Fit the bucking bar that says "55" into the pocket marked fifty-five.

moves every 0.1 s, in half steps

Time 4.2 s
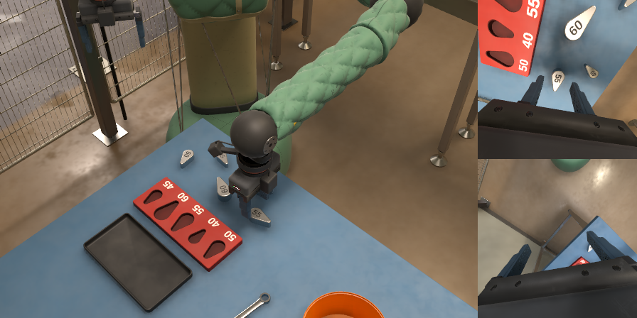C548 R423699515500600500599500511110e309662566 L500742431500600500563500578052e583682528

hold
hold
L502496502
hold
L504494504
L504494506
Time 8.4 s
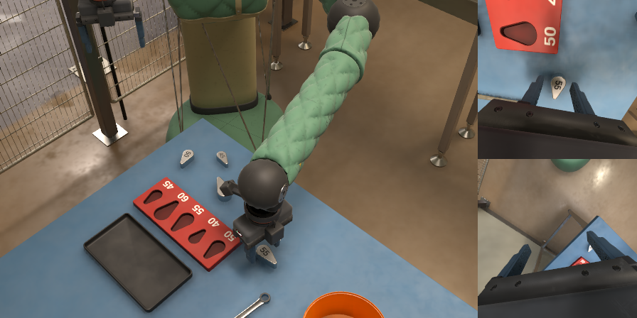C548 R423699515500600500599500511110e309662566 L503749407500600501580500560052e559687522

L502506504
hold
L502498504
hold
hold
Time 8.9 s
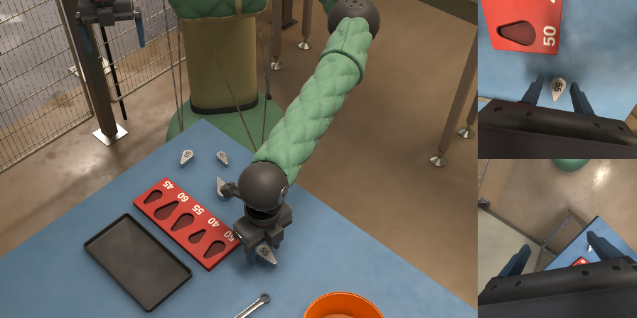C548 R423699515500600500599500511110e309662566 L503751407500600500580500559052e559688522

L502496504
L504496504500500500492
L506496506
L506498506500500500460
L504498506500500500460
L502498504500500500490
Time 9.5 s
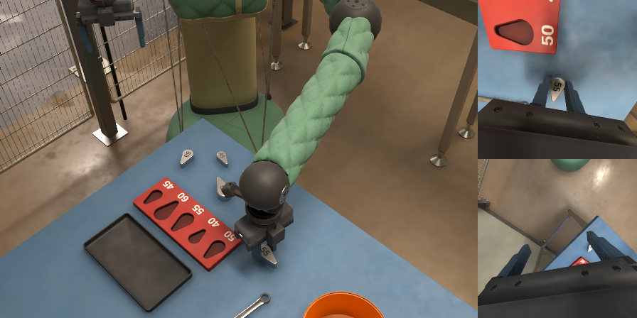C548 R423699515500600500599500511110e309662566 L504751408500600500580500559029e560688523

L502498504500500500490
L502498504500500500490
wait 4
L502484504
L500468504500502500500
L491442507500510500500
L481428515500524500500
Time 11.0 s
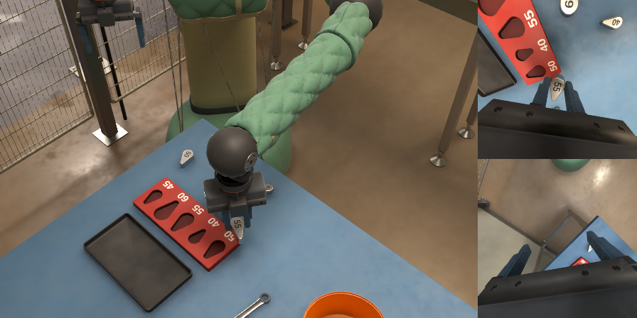C548 R423699515500600500599500511110e309662566 L491736415501600500599499516029e559680523

L427492540500572500500
L426496544500572500500
L426496542500570500500
L431502541500568500500e450512492
L437510535500564500500e452514494
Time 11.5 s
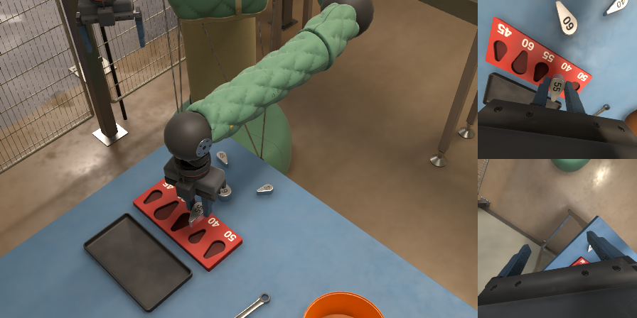C548 R423699515500600500599500511110e309662565 L470736426500600500586499448029e554681522

L454518526500548502500e460520495
L473526518500530502500e464526493
L489522511500514500500
L500514506
L502506504
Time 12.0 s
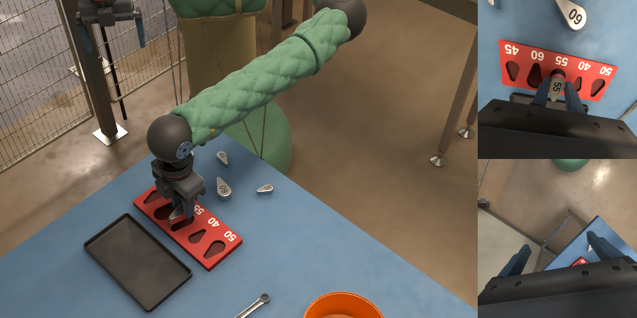C548 R423699515500600500599500511110e309661565 L462742430500600500570500428029e551683521

hold
hold
hold
L504498502
L504502502
L504510502
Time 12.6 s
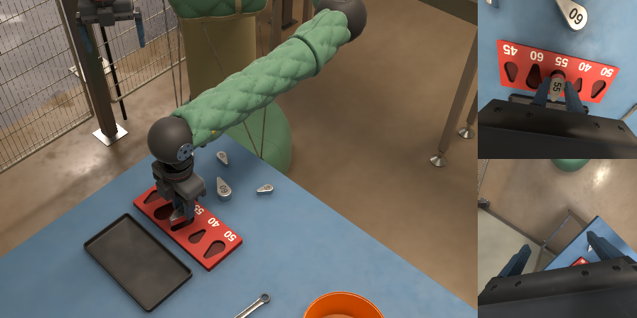C548 R423699515500600500599500511110e309661565 L462743430500600500570500428029e551684521

L504514504
L504514504
L502510502
L502508502
L502508502
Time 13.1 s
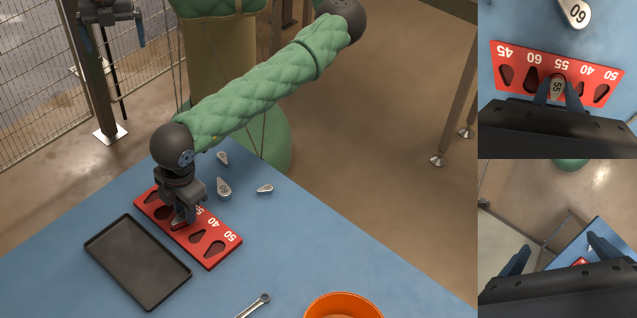C548 R423699515500600500599500511110e309661565 L463747430500600500570500429029e551686521

L502508502
L502506502
hold
hold
L502498504500500500517
hold
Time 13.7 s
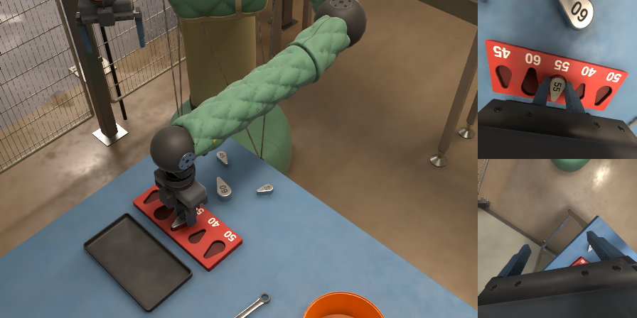C548 R423699515500600500599500511110e309661565 L463749430500600500570500429029e551687521

hold
hold
L502494502
L502480502
L502460502
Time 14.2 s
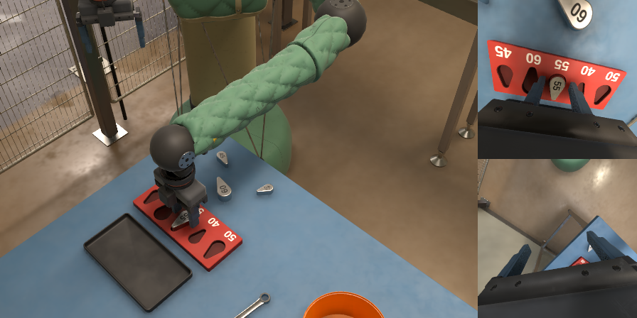C548 R423699515500600500599500511110e309661565 L463748430500600500570500429046e551687521

L502430502e480472500
L502404504e478454500
L502390504
L502394504
L502418502
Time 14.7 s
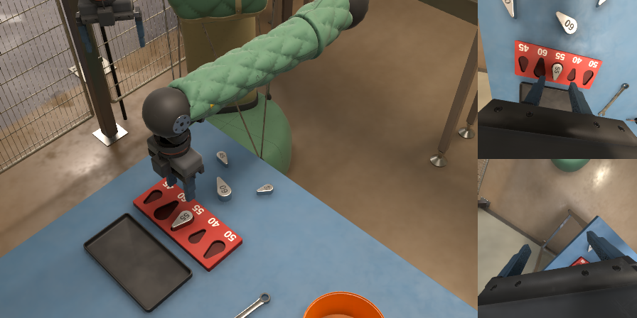C548 R423699515500600500599500511110e309662565 L463724430500600500570500429046e551675522

L502450502
L502476502
hold
hold
hold
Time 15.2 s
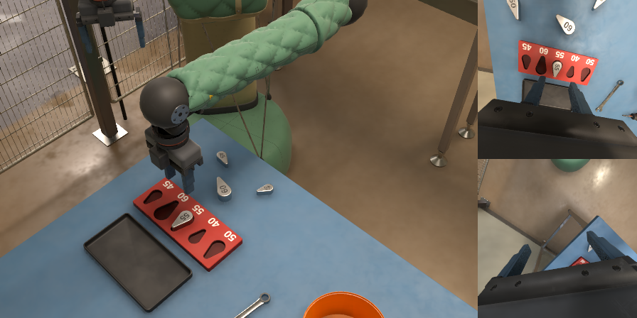C548 R423699515500600500599500511110e309662565 L463720430500600500570500429046e550672522

hold
hold
hold
hold
hold
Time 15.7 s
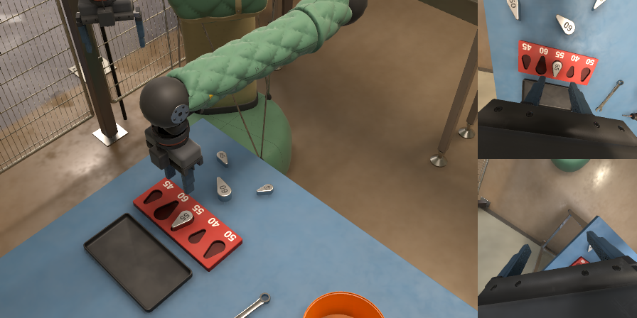C548 R423699515500600500599500511110e309662565 L463720430500600500570500429046e550672522

done
